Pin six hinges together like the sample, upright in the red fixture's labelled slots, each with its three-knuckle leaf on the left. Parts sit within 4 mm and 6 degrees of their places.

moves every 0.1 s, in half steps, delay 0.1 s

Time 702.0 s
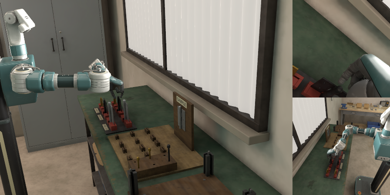C519 R448644692500600500594500533011t514528624i515566625m506542572r490541564l479539558e439594601

R513450466m500501502r500500502l500500501e504470463
R525456435l500500501e505472430
R535466412e501482408
R540474398e495492391
R542476397e488490390
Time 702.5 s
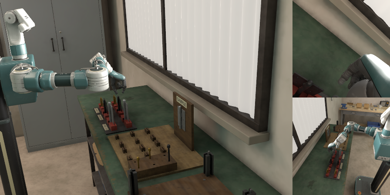C519 R455632674500600500594500533011t514528624i515566625m506543574r490541566l478539559e439588583

R540484395e479498393
R542490397e474496396
R541500394
R541502394
R541500394
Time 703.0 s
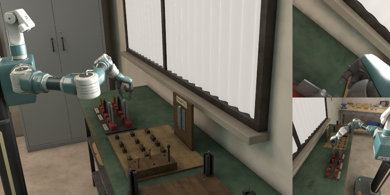C519 R466631649500600500594500533011t514528624i515566625m506543574r490541566l478539559e434587561

R541502394
R543504392e448500418
R543504392e446494426
R541502394500500500500
R540502395
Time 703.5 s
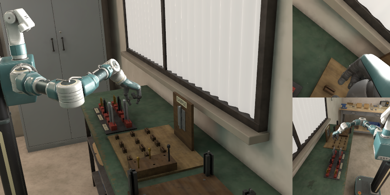C519 R478631619500600500594500533011t514528624i515566625m506543574r490541566l478539559e419587535

R541504394
R544502394
R543502392
R541504394
R541502394
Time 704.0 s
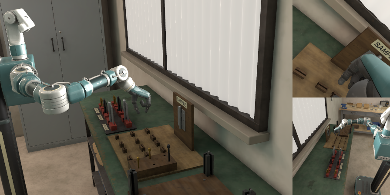C519 R489633594500600500594500533011t514528624i515566625m506543574r490541566l478539559e409588526

R543502395
R541502394e481496485
R541502394e490492490
R541500394
R541502394
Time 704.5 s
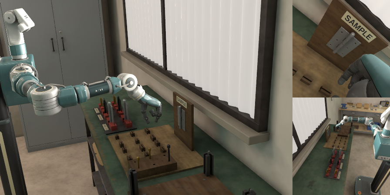C519 R502633563500600500594500533011t514528624i515566625m506543574r490541566l478539559e403587522

R541502394
R541502394
R539506402
R535512412
R525518435
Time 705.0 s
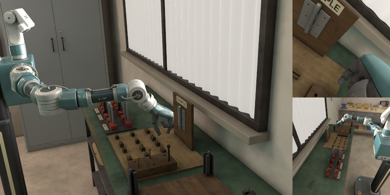C519 R513635537500600501594500533011t514528624i515566625m506543574r490541566l478539559e408589525

R513524463
R504522484
hold
hold
hold
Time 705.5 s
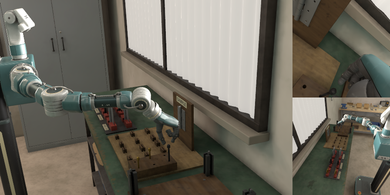C519 R515640531501600500594499533011t514528624i515566625m506543574r490541566l478539559e410591527

hold
R496510502
R496524502499500501500
R496528502
R497522503
hold
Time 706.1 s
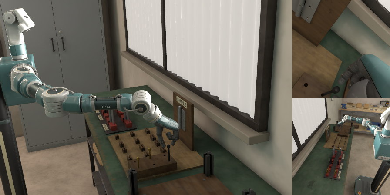C519 R515644531500600500594500533011t514528624i515566625m506543574r490541566l478539559e411592528

R496502502
R496498502
Rt501505500i501495500
hold
Ri500495500
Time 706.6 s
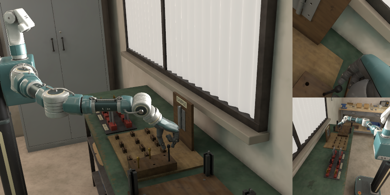C519 R515645531500600500595500533007t515531624i516563626m506543574r490541566l478539559e411592528

Rt500504500i500495500
Rt500504500i500495500
Rt500504500i501494500
Rt500504498i501495498
Rt501510497i502490496m500500497r500500497l501501498
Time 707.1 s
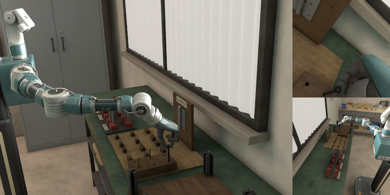C519 R515645531500600500595500533002t515533625i516559626m506543574r490541566l478539559e411592528

Rt501515495i502486494
Ri502487495m500500497r500500497l501501497
Ri502486495m500500497r500500497l501500498
Rm500500497l500500498
Rt502512496i502489496m500500497r500500497l500500498
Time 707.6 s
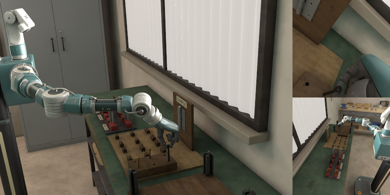C519 R515646531500600500594500533001t515534624i516558625m506544570r490541561l479540556e411592528

Rt501508498i501493498m500500497r500500497l500500498
Rt501507498i501494498m500500497l500501498
Rm500500497r500501498l500501498
Rm500501498
hold
hold
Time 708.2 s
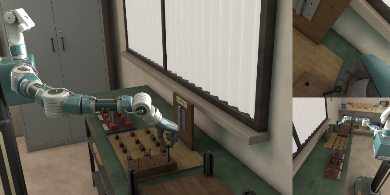C519 R515645531500600500595500533003t515534624i516559626m506545565r490541558l479541553e411592528

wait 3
Rt501503499i501497499
Rt500499500i500499500
Ri500501500
Rt500499500i500502500
Rt500498500i500503500
Rt500497500i499503500
Rt500496500i499505500m500499503r500500502l500500502
Rm500498504r500498503
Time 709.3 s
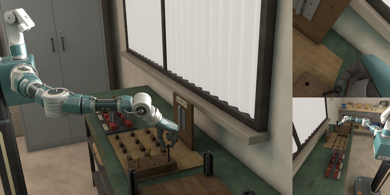C519 R515645531500600500595500533008t515531624i516562626m506545565r490541558l479541553e411592528

Rm500500503r500499506l500499505
Rm500500502
Rm500500502l500499504
Rm500500502r500500502
Rm500500502r500500502
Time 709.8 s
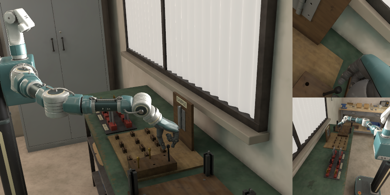C519 R515645531500600500595500533011t515528624i515566626m507543570r490540564l478539558e411592528

Rm500500502l501500501
Rm500500502
R496490502m500500502
R496478502501500499500m500500502
R497470503
R497470503
R497478503
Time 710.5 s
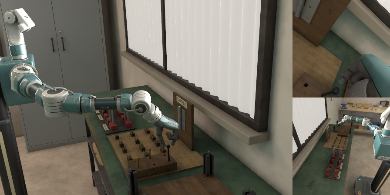C519 R515642531500600500594500533011t515528624i515566626m507543573r490540566l479539559e410592528

hold
hold
hold
R494510500
R494522500
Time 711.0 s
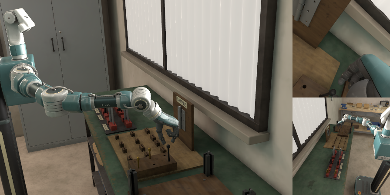C519 R515641531500600500594500533011t515528624i515566626m507543574r490540566l479539559e410591528

R494526500
R496520502e504504504
R496510502e504500504
R496500502500502500500e504500504
Re507500504
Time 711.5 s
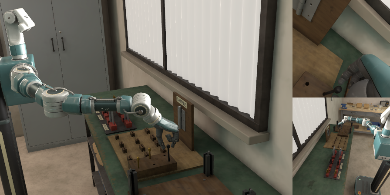C519 R514645531500600500595500532011t515528624i515566626m507543574r490540566l479539559e410592527

R496498502t500503500i500496500
Rt500505500i500494500
Rt500505500i501494500
Rt500505500i501494500
Rt500505500i501494500
